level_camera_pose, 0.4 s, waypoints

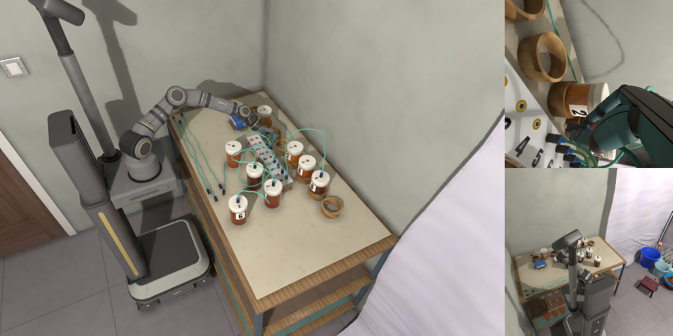R 98 1063 1145, 20 82 -54, 96 -6 26, 2, tips 18 28 105, 13 48 106, 5 38 52. Base. Camera 1187, 0 73 68, 100 0 0
R524766536520582446596494526002t500500500i500500500m500500500 B500500500

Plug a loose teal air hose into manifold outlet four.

R524771536520582446596494526000t495512496i503485495
